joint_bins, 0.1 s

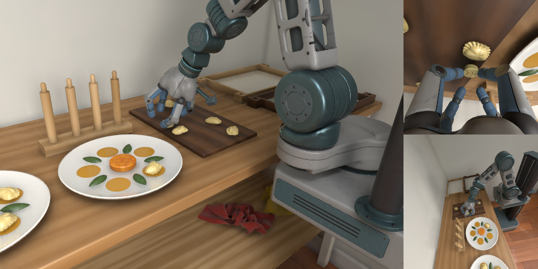R joints -73 79 14 125 -14 15 -66, 536 193 49, 45 18 -87, 31 89 34, 45, tips 0 -33 157, 33 0 157, 0 31 157, -29 0 156. Torso joints 572. Base. Camera -176 720 435, 64 -62 -45, -68 -73 4

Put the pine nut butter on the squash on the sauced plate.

127 127 122 127 129 135 132 68 128 128 128 128 128 128 128 128 128 128 128 128 128 128 128 128
